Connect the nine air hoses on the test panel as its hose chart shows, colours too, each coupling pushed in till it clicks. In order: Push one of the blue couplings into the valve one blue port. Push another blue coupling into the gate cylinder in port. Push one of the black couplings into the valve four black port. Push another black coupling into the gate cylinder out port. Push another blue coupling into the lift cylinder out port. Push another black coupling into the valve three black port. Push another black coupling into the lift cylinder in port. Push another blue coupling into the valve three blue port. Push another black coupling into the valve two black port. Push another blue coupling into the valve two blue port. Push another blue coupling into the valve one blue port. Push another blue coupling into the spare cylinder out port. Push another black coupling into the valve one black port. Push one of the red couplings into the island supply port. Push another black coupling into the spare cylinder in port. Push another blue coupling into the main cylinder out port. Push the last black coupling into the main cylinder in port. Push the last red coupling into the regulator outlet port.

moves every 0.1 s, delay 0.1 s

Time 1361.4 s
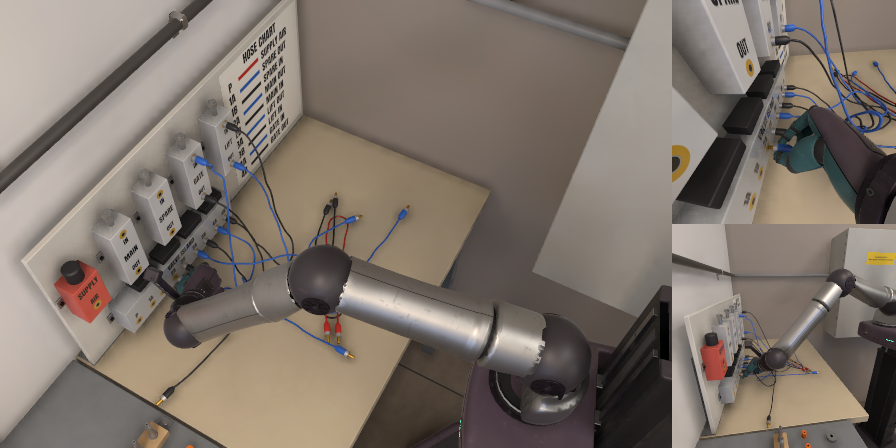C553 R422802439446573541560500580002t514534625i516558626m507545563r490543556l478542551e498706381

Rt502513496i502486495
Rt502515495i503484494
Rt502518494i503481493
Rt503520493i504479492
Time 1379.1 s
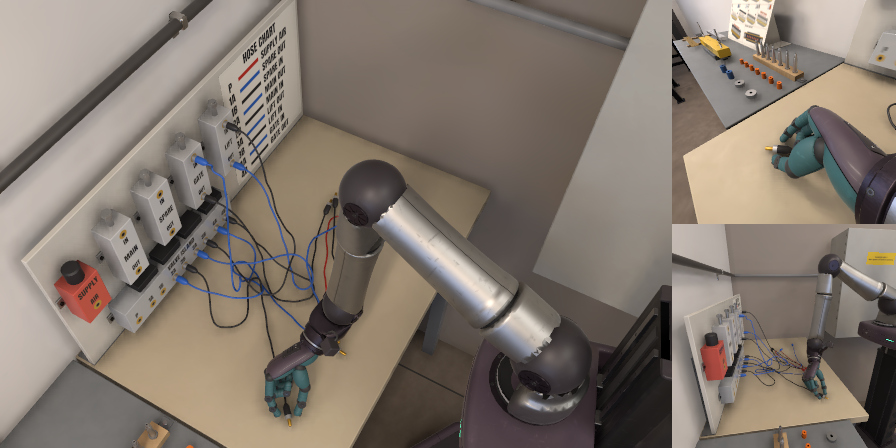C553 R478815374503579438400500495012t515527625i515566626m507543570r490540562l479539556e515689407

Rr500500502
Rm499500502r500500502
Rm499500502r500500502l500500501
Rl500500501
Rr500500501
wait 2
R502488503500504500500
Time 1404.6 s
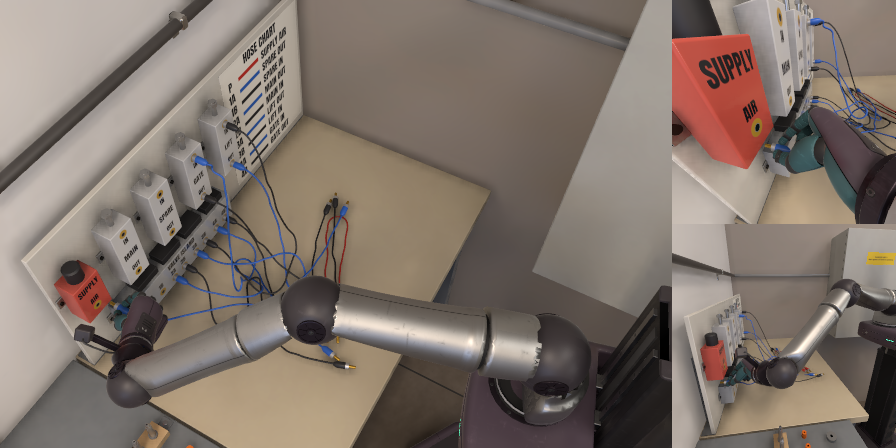C553 R399785412441566546548483586001t516536625i516559625m507544565r490542559l478540553e494715373

hold
hold
hold
hold
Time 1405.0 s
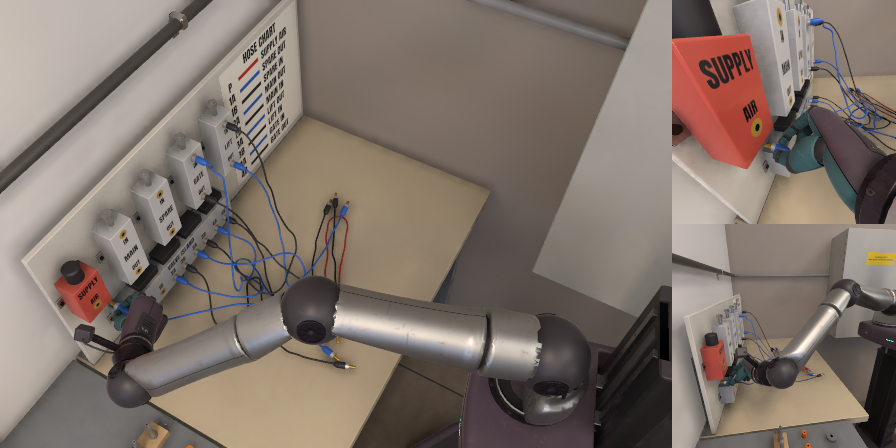C553 R399785412441566546548483586001t516536625i516559625m507544565r490542559l478540553e494715373

hold
hold
hold
hold
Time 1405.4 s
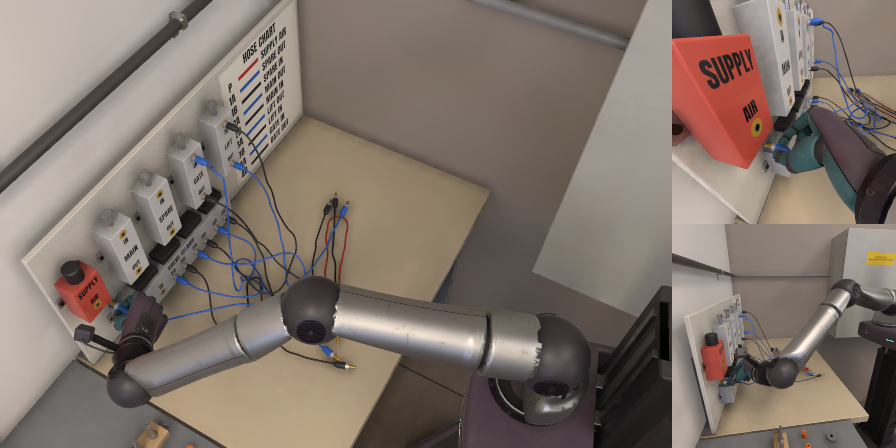C553 R399785412441566546548483586001t516536625i516559625m507544565r490542559l478540553e494715373

hold
R501502501
R500504501t501505499i501496499m500500501
R500506500m500500502r500500501l501500501
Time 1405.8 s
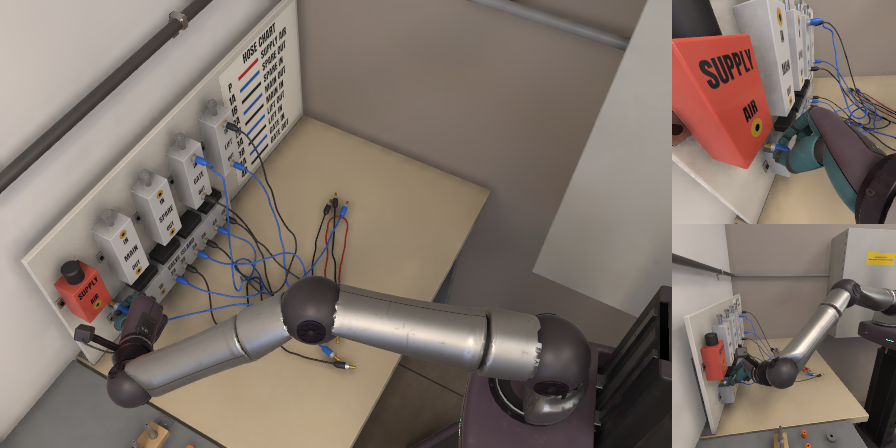C553 R399785412441566546548483586001t516536625i516559625m507544565r490542559l478540553e494715373

R500505500
R501504500t500504499r500500501
R502503501
R502503501
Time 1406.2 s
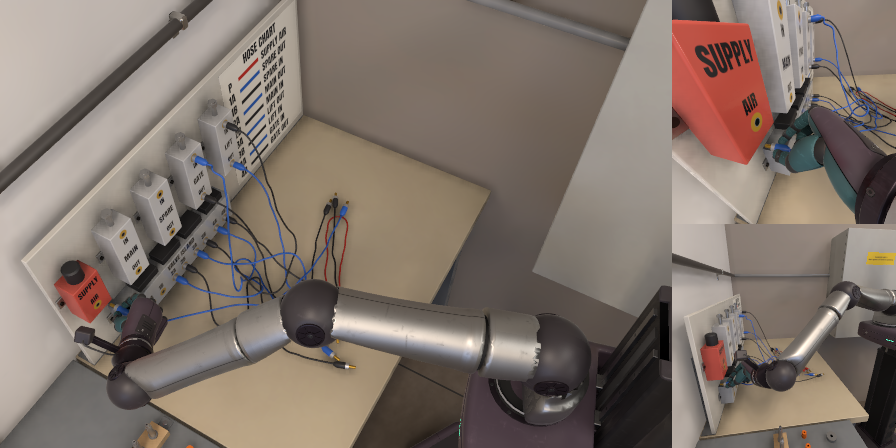C553 R399786412441566546548483586001t517536625i516560626m507544567r490542560l479540554e494716373

Ri500496499m500500501r500500501l500500501
R501503501
Rt499503499r500499501
Rm500500501
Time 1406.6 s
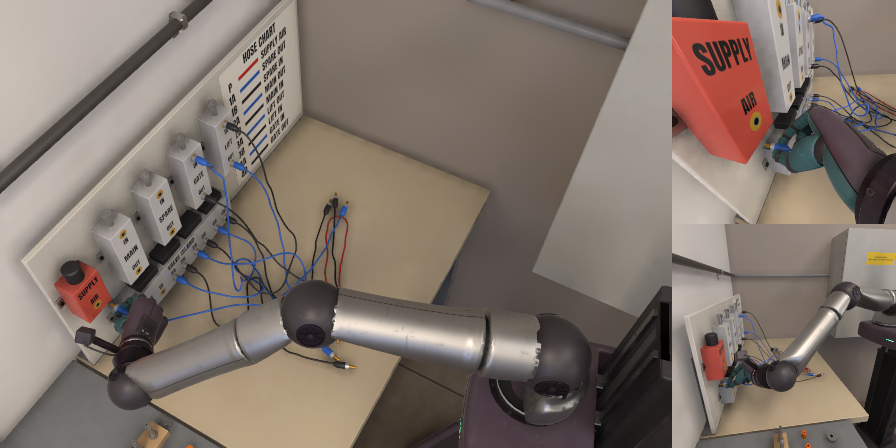C553 R399787412441566546548482586001t517536625i516560626m507544568r490542560l478540555e494717373

Ri500496499l501500501
Rr500500501
Rm500500501
hold
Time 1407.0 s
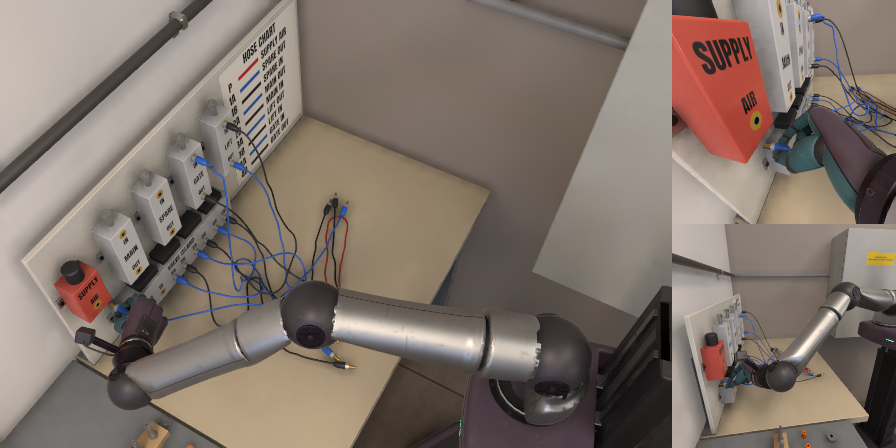C553 R398787412441566546548482586001t517536625i516560626m507544569r490541561l479540555e494717373

hold
hold
hold
hold
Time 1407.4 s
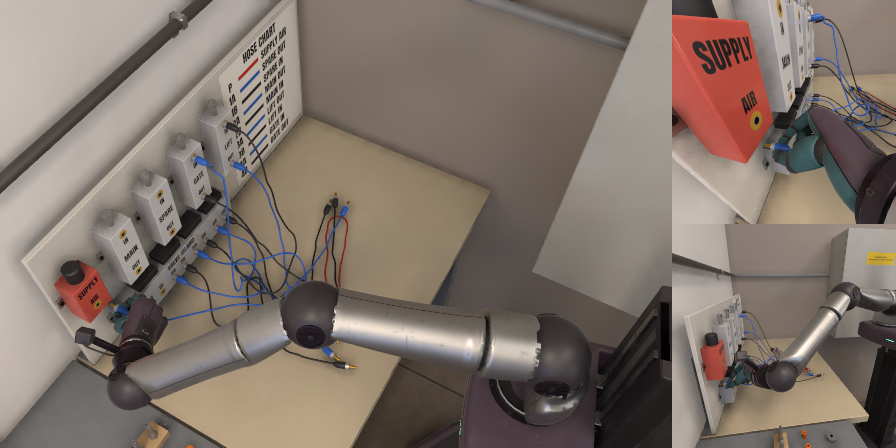C553 R398787412441566546548482586001t517536625i516560626m507544569r490541562l479540556e494717373

hold
hold
hold
Rt498502499l500499501
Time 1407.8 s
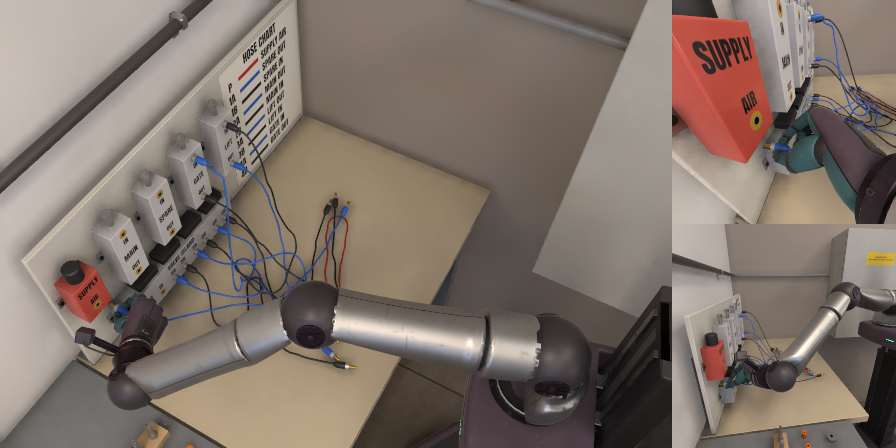C553 R398787412441566546548482586001t517536625i516560626m507544569r490541562l479540556e494717373

hold
hold
R502502500
hold
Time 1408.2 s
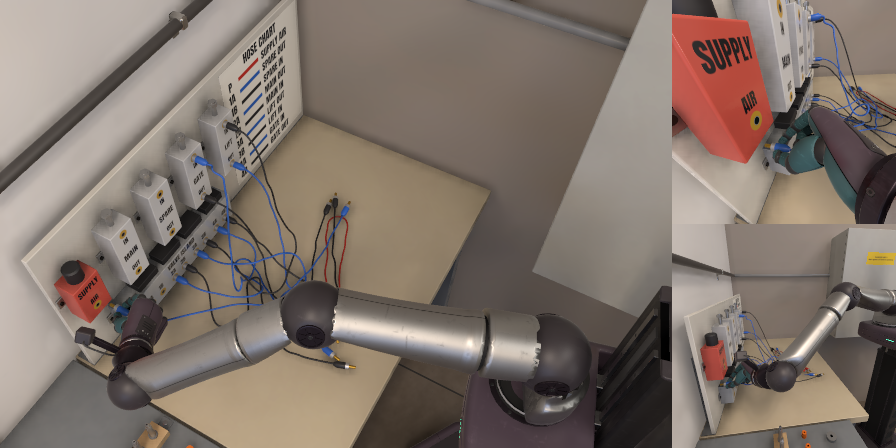C553 R398787412441566546548482586002t517535624i516560626m507544569r490541562l479539557e494717373

hold
hold
hold
hold
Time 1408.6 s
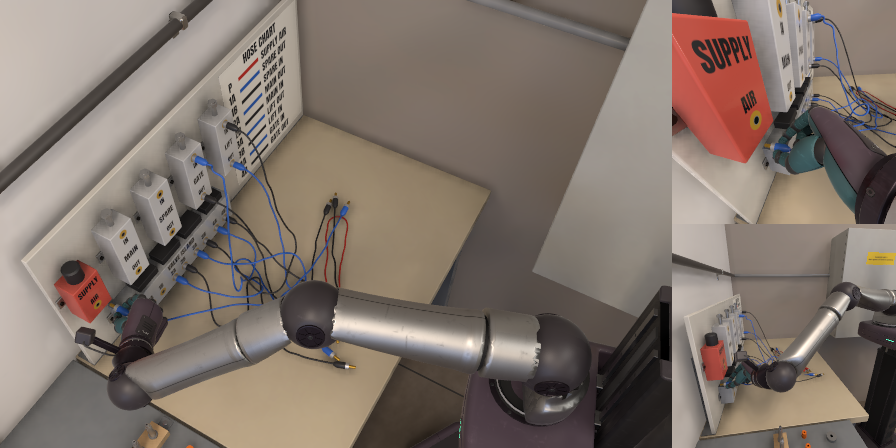C553 R398787412441566546548482586002t517535624i516560626m507544569r490541562l479539557e494717373

hold
hold
hold
hold
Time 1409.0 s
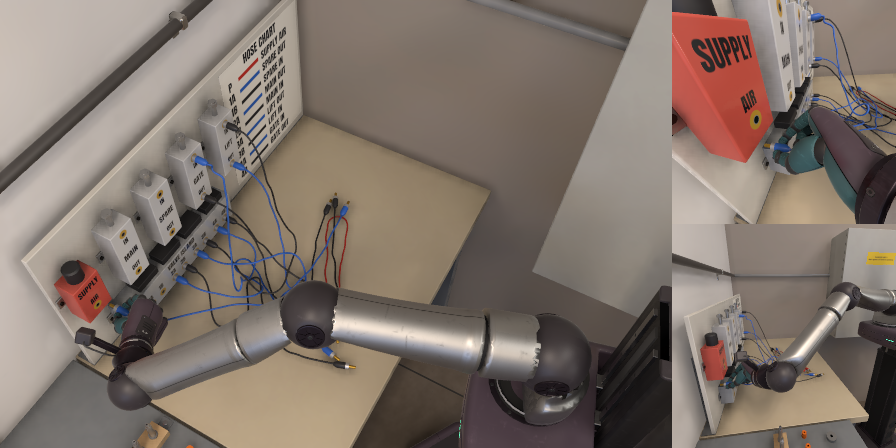C553 R398787412441566546548482586002t517535624i516560626m507544569r490541562l479539557e494717373

hold
hold
hold
hold
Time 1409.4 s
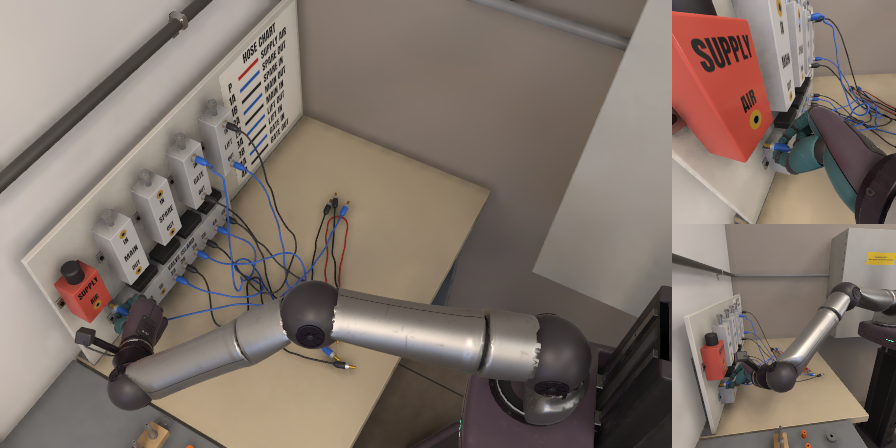C553 R398787412441566546548483586002t517535624i516560626m507544569r490541562l479539557e494717373

hold
hold
hold
hold
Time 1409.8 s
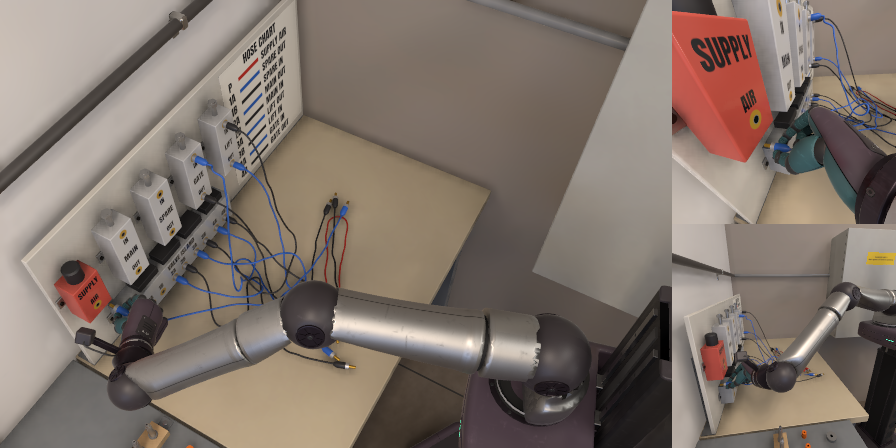C553 R398787412441566546548483586002t517535624i516560626m507544569r490541562l479539557e494717373

hold
hold
hold
hold
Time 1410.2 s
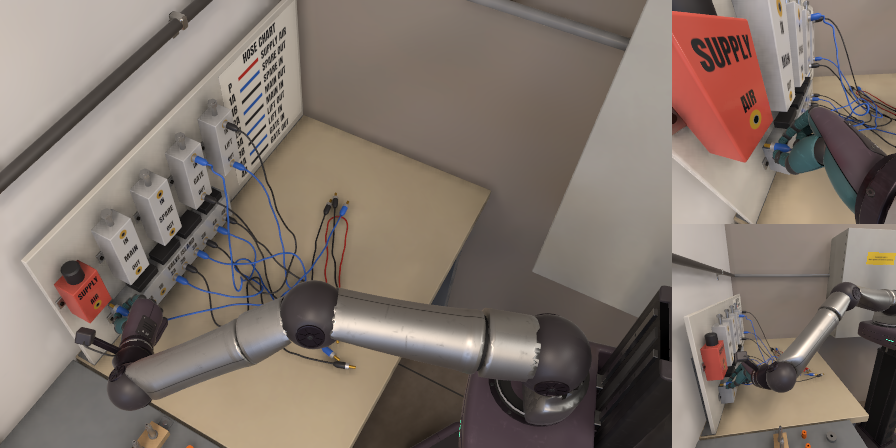C553 R398787412441566546548483586002t517535624i516560626m507544569r490541562l479539557e494717373

hold
hold
hold
hold
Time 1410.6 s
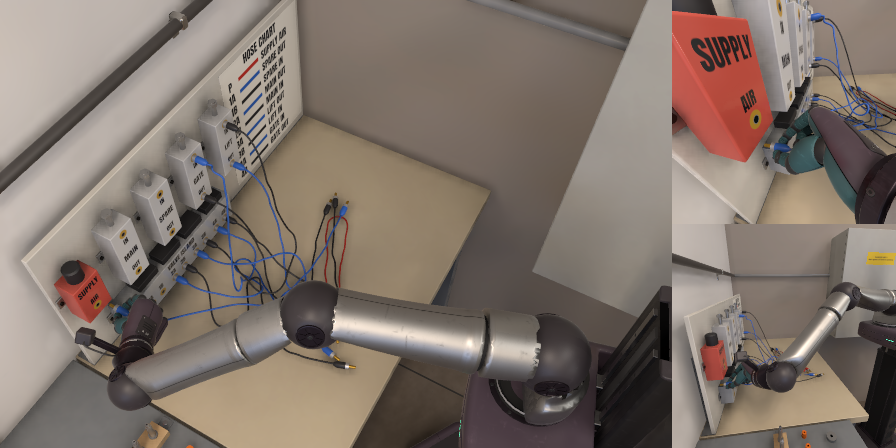C553 R398787412441566546548483586002t517535624i516560626m507544569r490541562l479539557e494717373

hold
hold
hold
hold
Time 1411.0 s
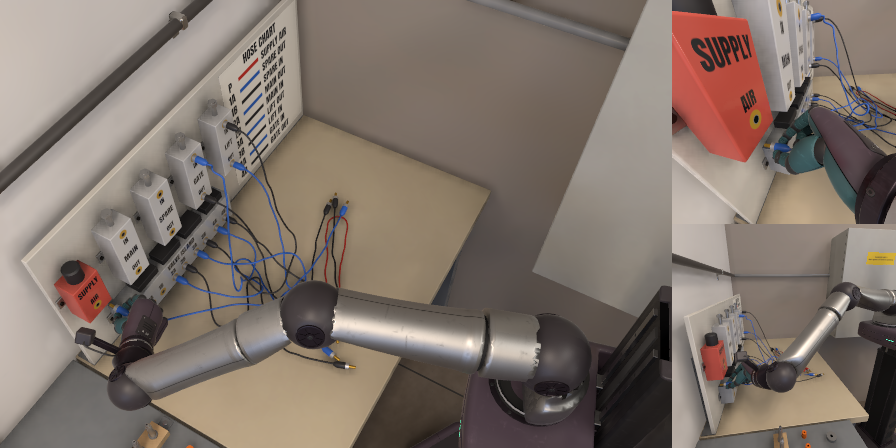C553 R398787412441566546548483586002t517535624i516560626m507544569r490541562l479539557e494717373

R502502501
R502503501
hold
hold
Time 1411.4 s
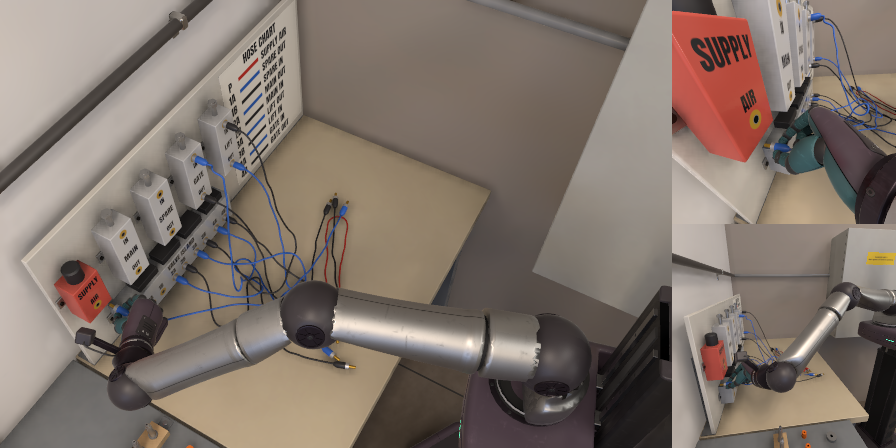C553 R399787412441566546548483586002t517535624i516560626m507544569r490541562l479539557e494717373

hold
hold
hold
hold
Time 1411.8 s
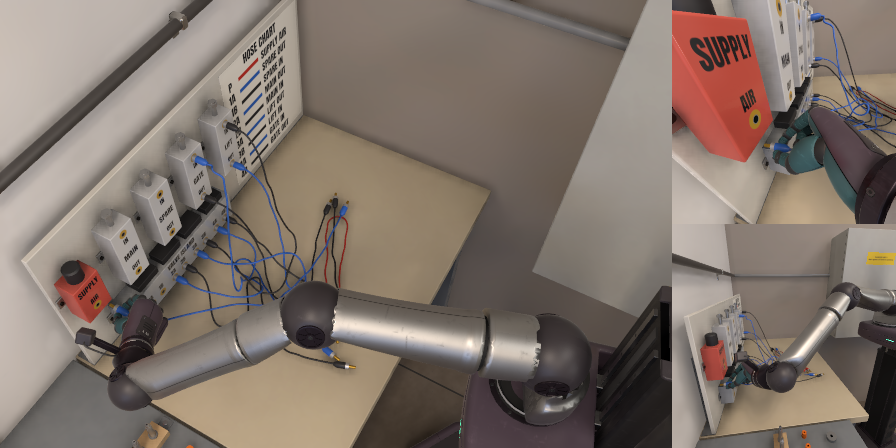C553 R399787412441566546548482586002t517535624i516560626m507544569r490541562l479539557e494717373

hold
hold
hold
hold
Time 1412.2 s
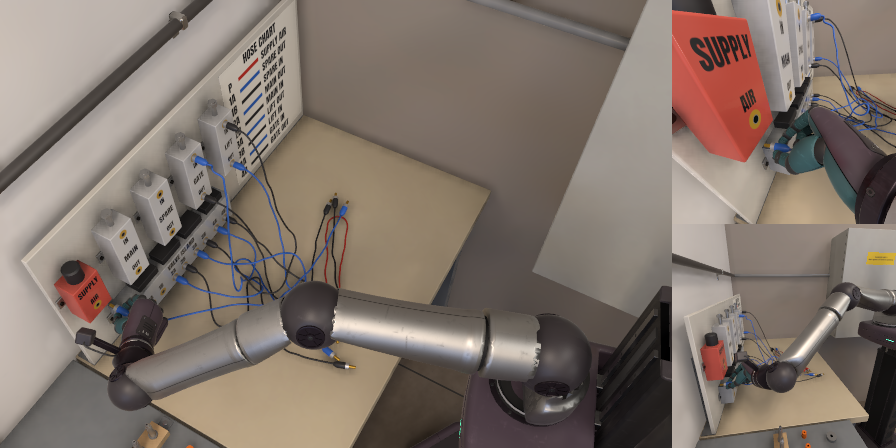C553 R399787412441566546548482586002t517535624i516560626m507544569r490541562l479539557e494717373

hold
hold
hold
R505500499498500500500t499505499i501495498m500500501
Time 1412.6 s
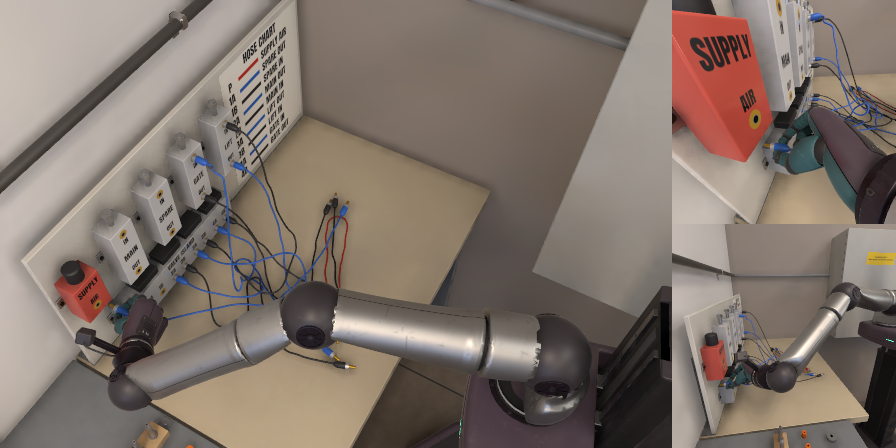C553 R399787412441566547548482586002t517535624i516560626m507544569r490541562l479539557e494717373

R509498497497500501500t500511497i502490496m499500500l500501499
R519497493495500501500t500517495i503484494m500500498r500501498l500501498
R529498490494501502500t500518494i502483494m500500497r500500497l501501498
R535503492493501502500t500512496i501488496m500500497r500500497l501501498
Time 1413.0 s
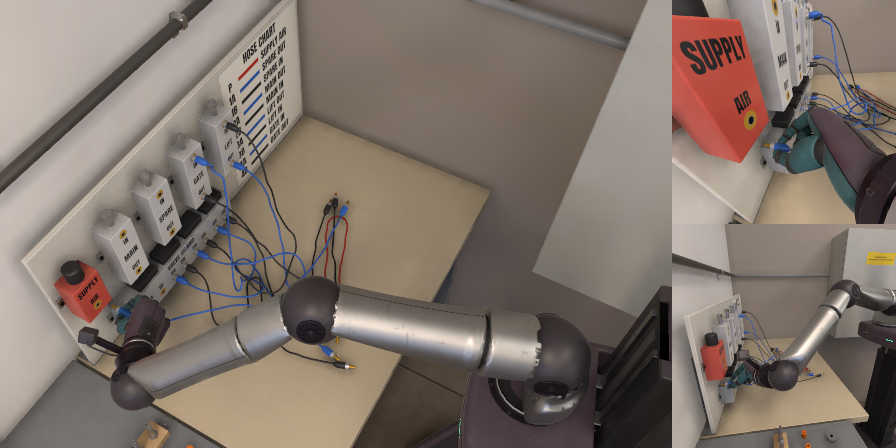C553 R400787411440566545548485586001t516535624i516559625m506544569r490541562l478540556e495714374

R537510496492501502500t501507498i501492498m500500497r500501497l500501498
R535518504492501502500m500500497r500501497l500500498
R531523511493501502500t501508498l500500498
R526527517493501502500m500501498
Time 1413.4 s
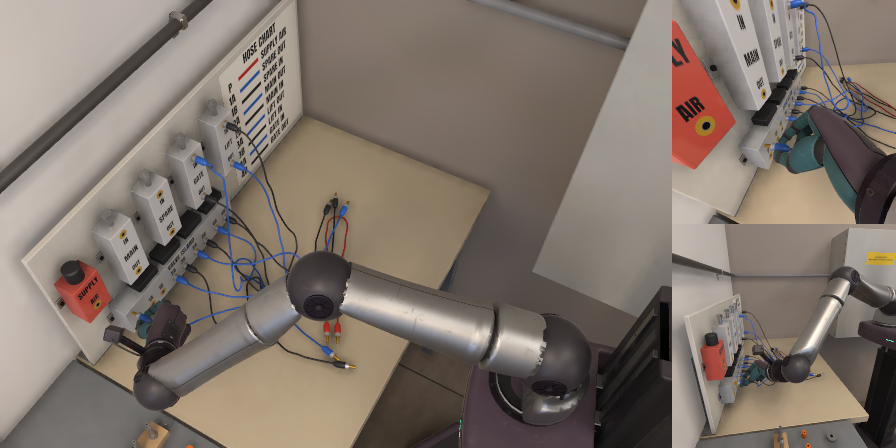C553 R411789409439568540549492587002t516535625i516559625m507544565r490542558l478541553e498704378

R520527522494501502500r500501499l500501499
R514526525495501501500
R508523525
R502518521498500500500
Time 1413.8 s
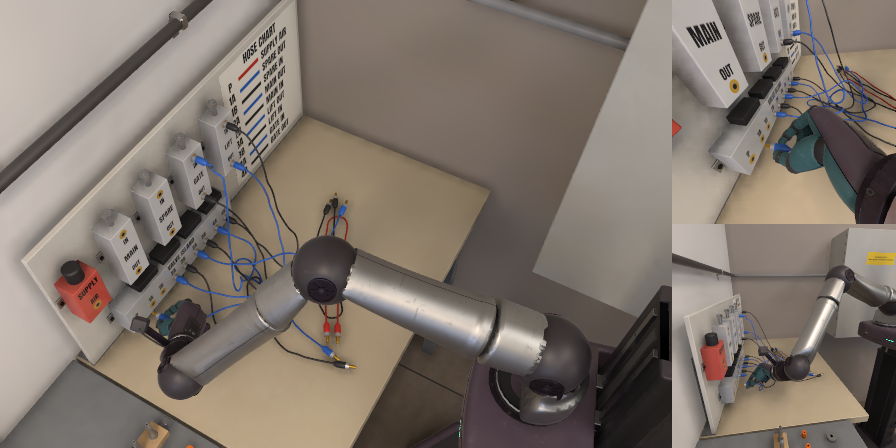C553 R417798415438569537550499587002t516535625i516559625m507545564r490543556l478542551e499704384

R498512516
R497506510
hold
R500501502
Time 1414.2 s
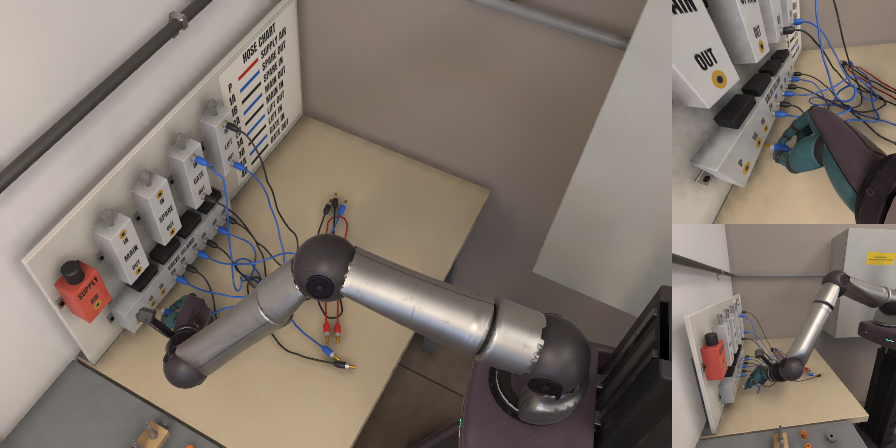C553 R417803421438570535550500587002t516535625i516559625m507545564r490543556l478542551e499707386

hold
hold
hold
Rt502509497
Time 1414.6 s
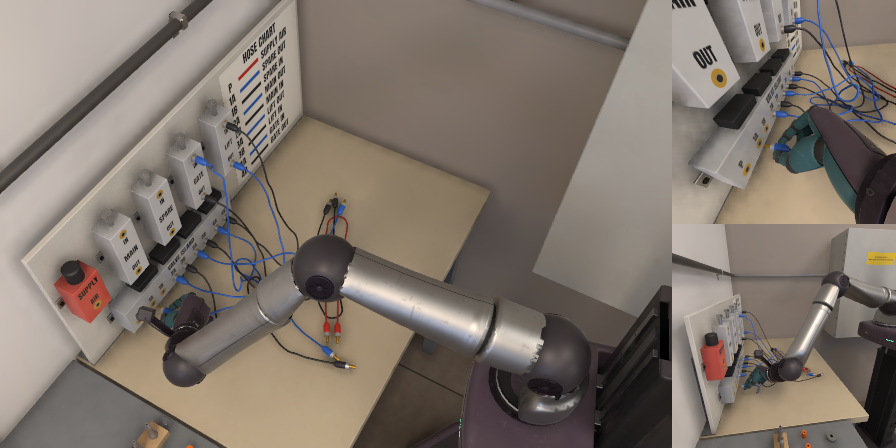C553 R416803421438570535550500587002t516535625i516559625m507545564r490543556l478542551e499708387

hold
hold
hold
hold
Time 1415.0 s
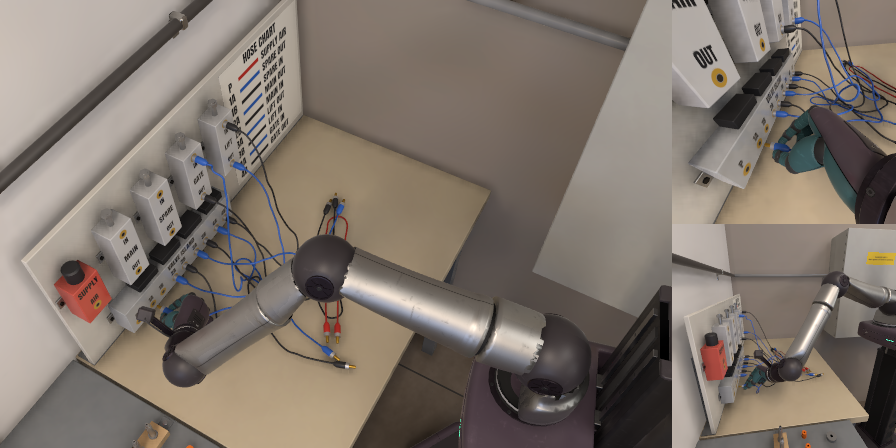C553 R416803421438570535550500587002t517535625i516559626m507545564r490543556l478542551e499708387

hold
hold
hold
hold
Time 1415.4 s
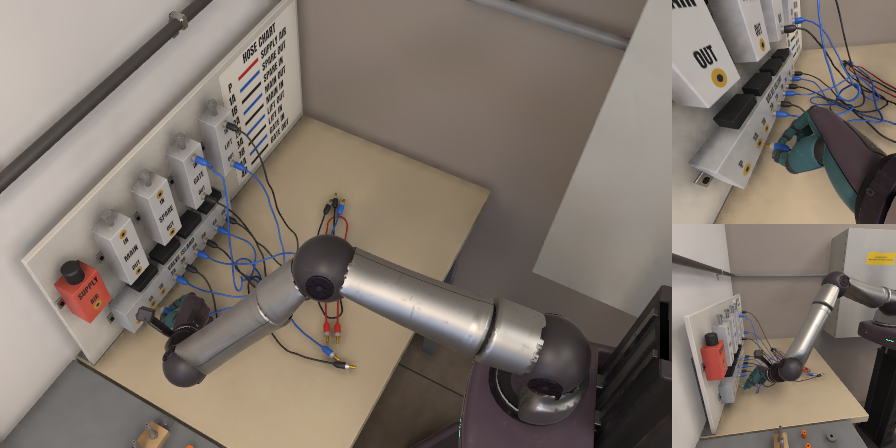C553 R416803421438570535550500587002t517535625i516559626m507545564r490543556l478542551e499708387

hold
hold
hold
hold
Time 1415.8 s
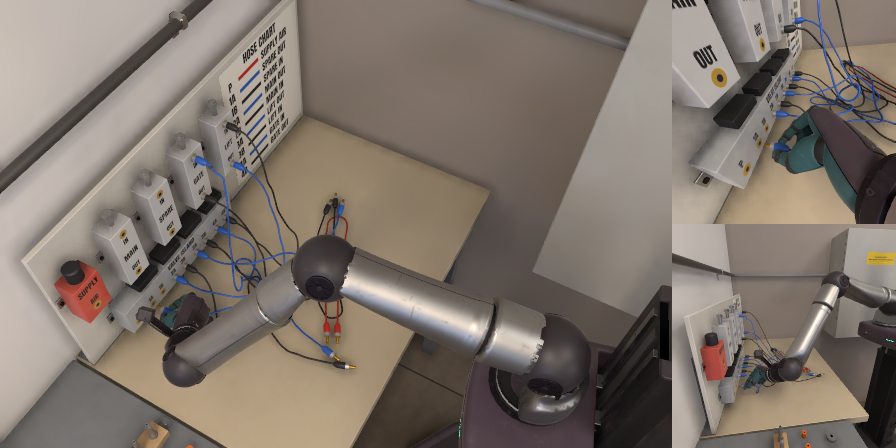C553 R416803421438570535550500587002t517535625i516559626m507545564r490543556l478542551e499708387

hold
hold
Rt500508498
hold
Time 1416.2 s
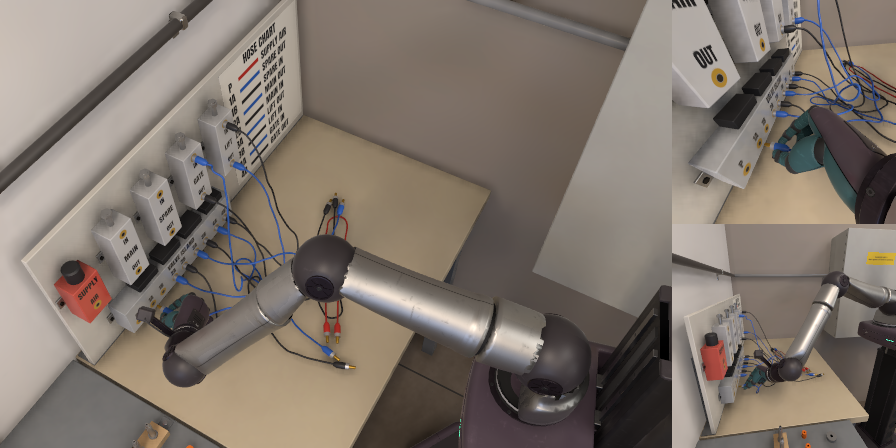C553 R416803421438570535550500587002t517535625i516559626m507545564r490543556l478542551e499708387

hold
hold
hold
hold
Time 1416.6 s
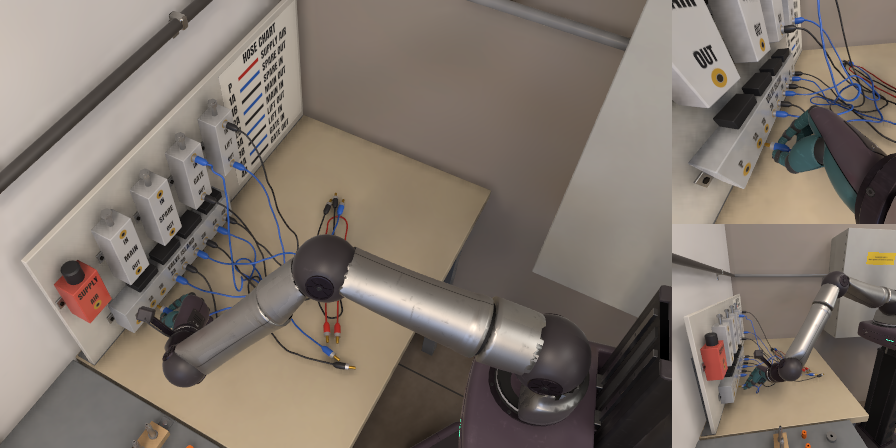C553 R416803421438570535550500587002t517535625i516559626m507545564r490543556l478542551e499708387

hold
hold
hold
hold
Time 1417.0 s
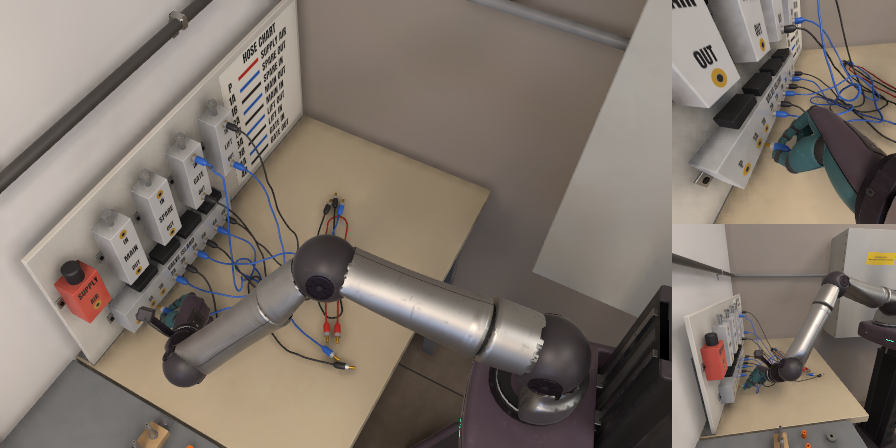C553 R416803421438570535550500587002t517535625i516559626m507545564r490543556l478542551e499708387

hold
hold
hold
hold
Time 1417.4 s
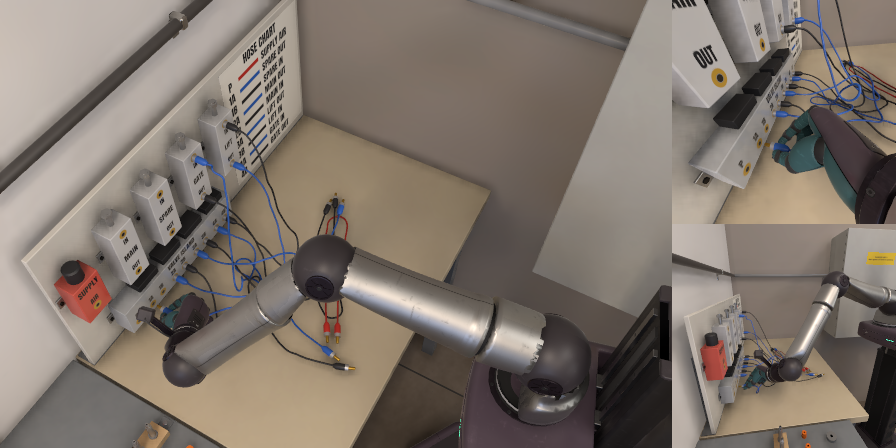C553 R416803421438570535550500587002t517535625i516559626m507545564r490543556l478542551e499708387

hold
hold
hold
hold
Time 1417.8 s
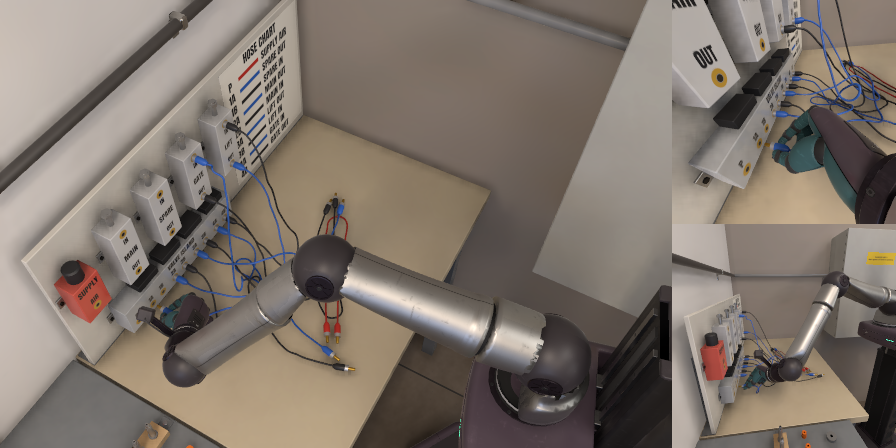C553 R416803421438570535550500587002t517535625i516559626m507545564r490543556l478542551e499708387

hold
hold
hold
hold
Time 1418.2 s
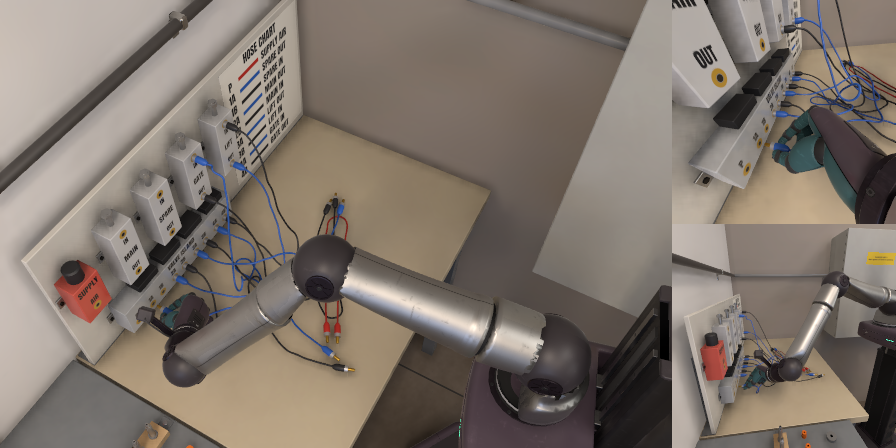C553 R416803421438570535550500587002t517535625i516559626m507545564r490543556l478542551e499708387

hold
hold
hold
hold
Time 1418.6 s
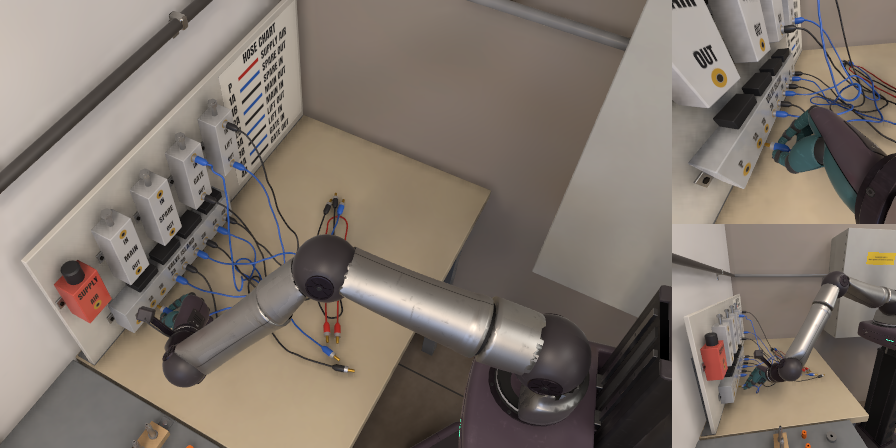C553 R416803421438570535550500587002t517535625i516559626m507545564r490543556l478542551e499708387

hold
Rt499508497
hold
hold
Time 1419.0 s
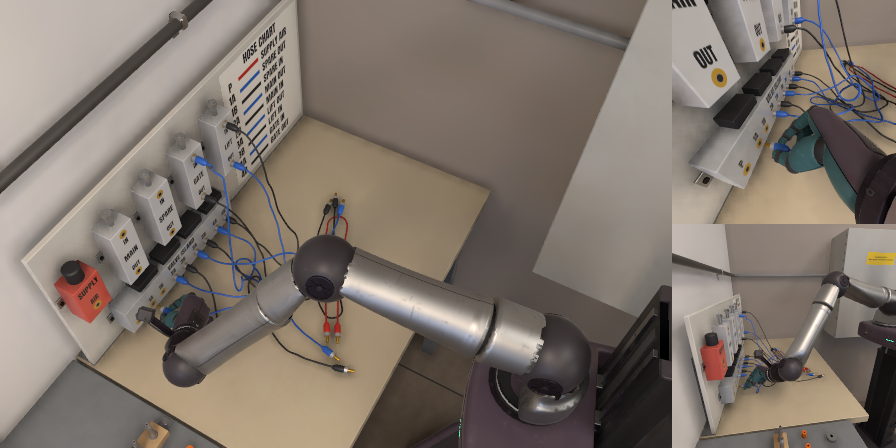C553 R416803421438570535550500587002t517535625i516559626m507545564r490543556l478542551e499708387

hold
hold
hold
hold
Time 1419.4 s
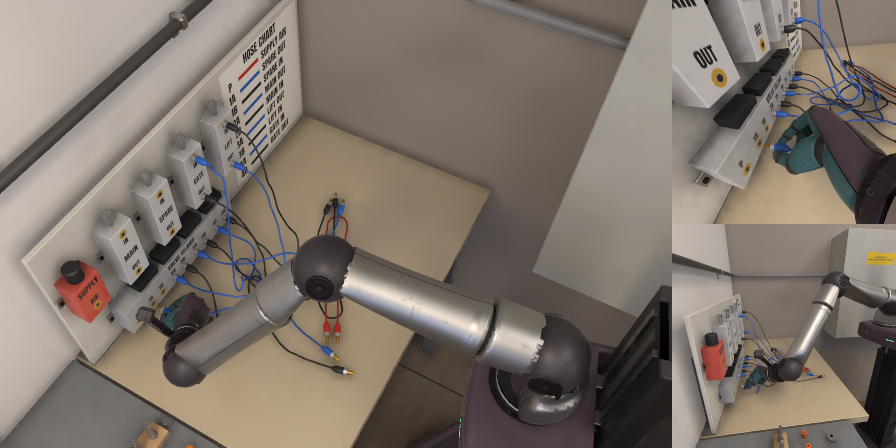C553 R416803421438570535550500587002t516535624i516559626m507545564r490543556l478542551e499708387

hold
hold
hold
hold
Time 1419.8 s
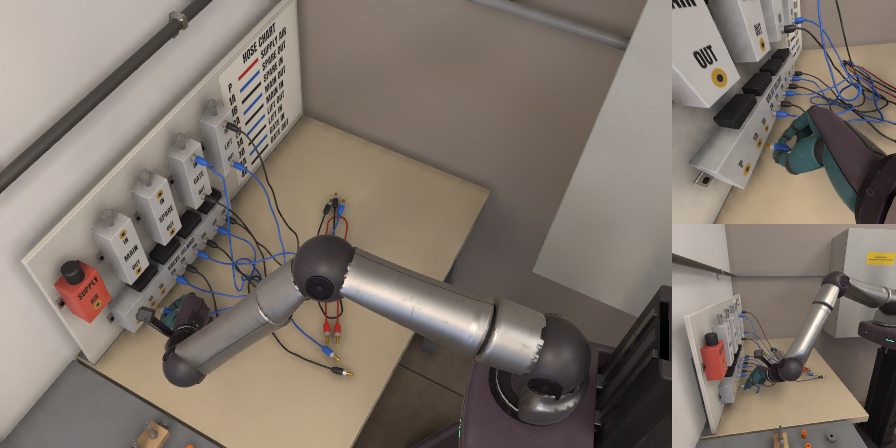C553 R416803421438570535550500587002t516535624i516559626m507545564r490543556l478542551e499708387

hold
hold
hold
hold
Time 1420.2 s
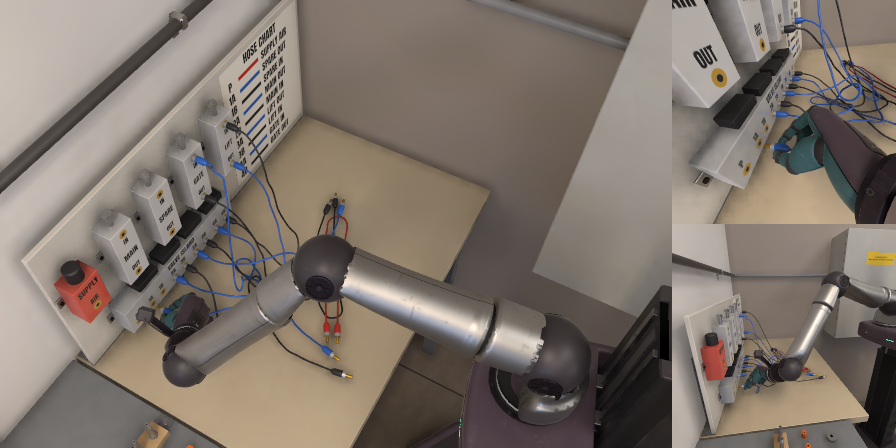C553 R416803421438570535550500587002t516535624i516559626m507545564r490543556l478542551e499708387

hold
hold
hold
hold
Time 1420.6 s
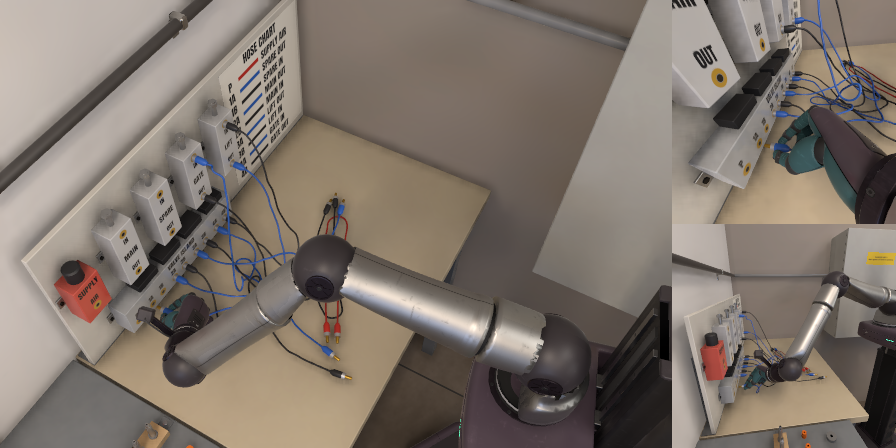C553 R416803421438570535550500587002t516535624i516559626m507545564r490543556l478542551e499708387

hold
hold
hold
hold
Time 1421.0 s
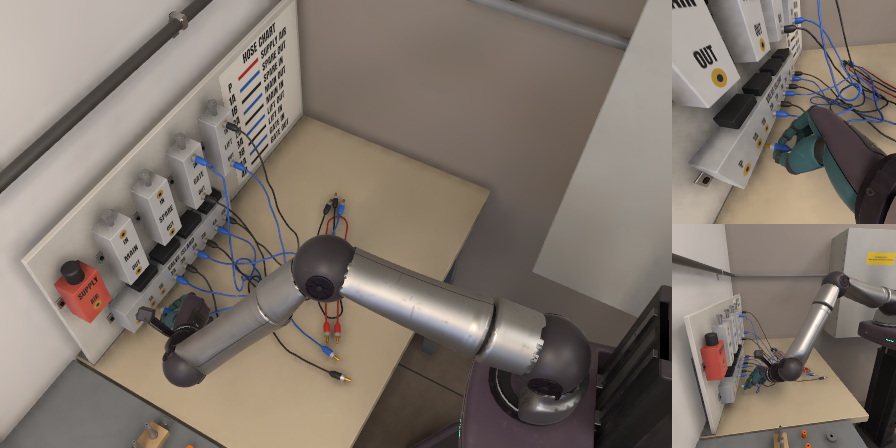C553 R416803421438570535550500587002t516535624i516559626m507545564r490543556l478542551e499708387

hold
hold
hold
hold
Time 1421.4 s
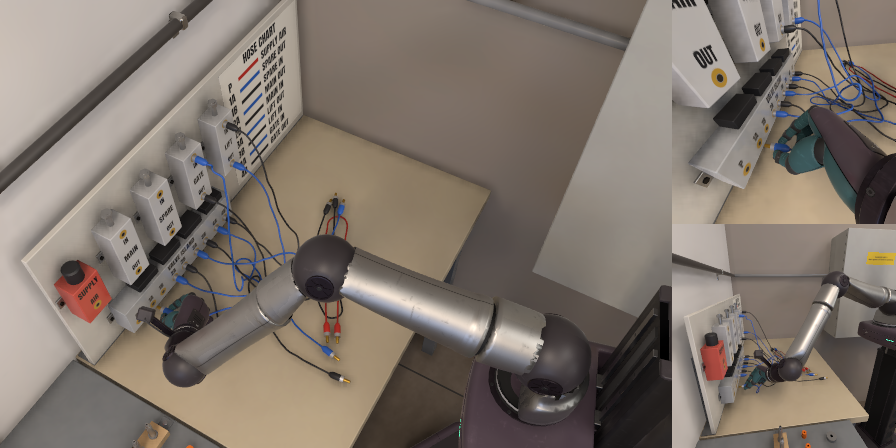C553 R416803421438570535550500587002t516535624i516559626m507545564r490543556l478542551e499708387

hold
hold
Rt501508498
hold
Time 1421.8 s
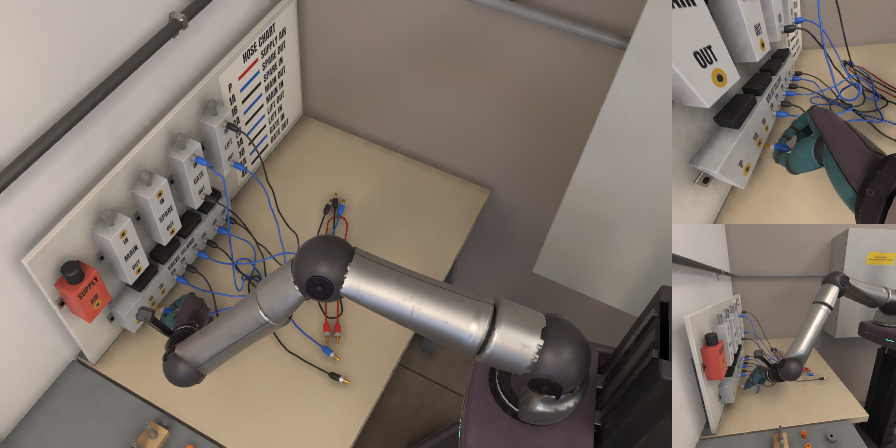C553 R416803421438570535550500587002t516535624i516559626m507545564r490543556l478542551e499708387

hold
hold
hold
hold
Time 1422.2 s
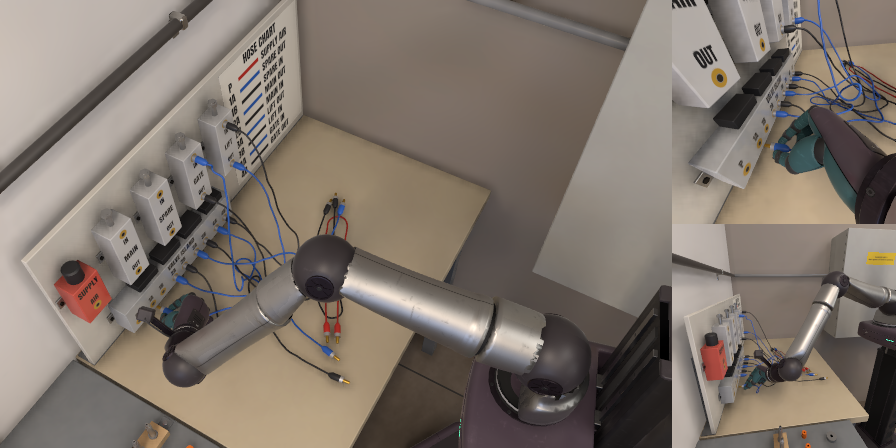C553 R416803421438570535550500587002t517535624i516559626m507545564r490543556l478542551e499708387

hold
hold
hold
R499497501
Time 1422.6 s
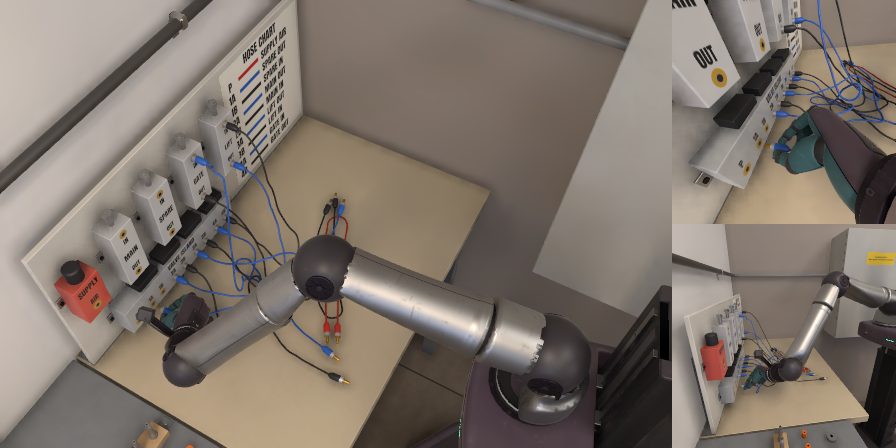C553 R416803421438570535550500587002t517535624i516559626m507545564r490543556l478542551e499708387

R497495501
R497495501
R498496501r500500501
hold
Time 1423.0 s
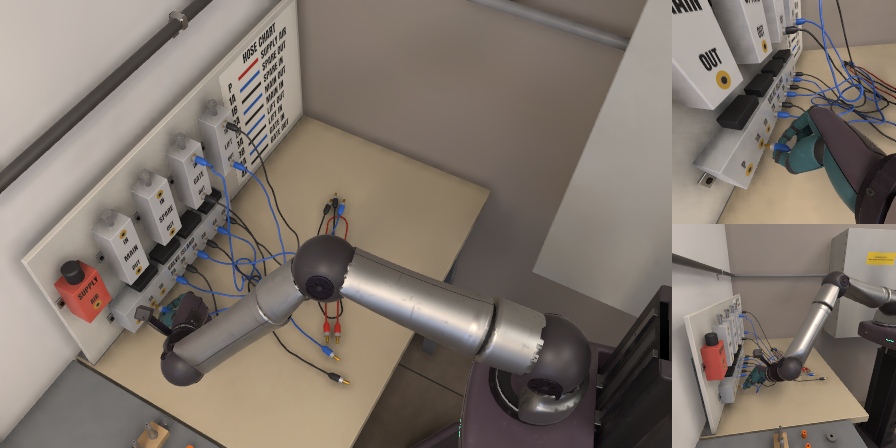C553 R416802421438570535550500587002t517535624i516559626m507545564r490543556l478542551e499708387

hold
hold
hold
hold
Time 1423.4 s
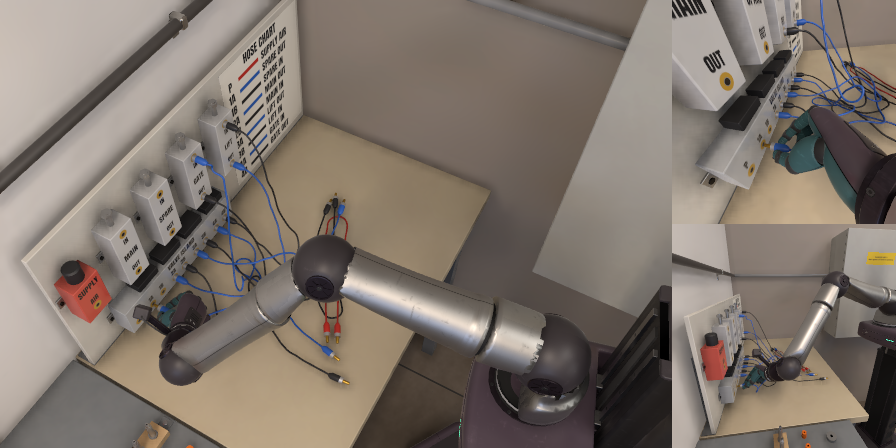C553 R415802421438570535550500587002t517535624i516559626m507545564r490543557l478542551e499708387

hold
hold
hold
hold
